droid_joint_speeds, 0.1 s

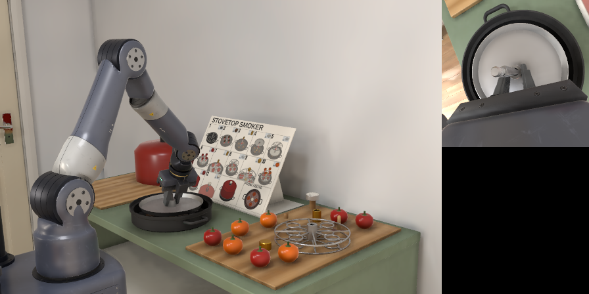R joints -11 39 96 45 43 76, 492 199 60, 8 51 -86, 99 -15 0, 26. Torso joints 512. Base. Camera -413 -1142 562, 62 75 -20, 77 -64 -3

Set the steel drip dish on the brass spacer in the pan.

[-0.01, 0.02, -0.02, -0.01, -0.01, 0.02, 0.64, 0.000, 0.000, 0.000, 0.00]
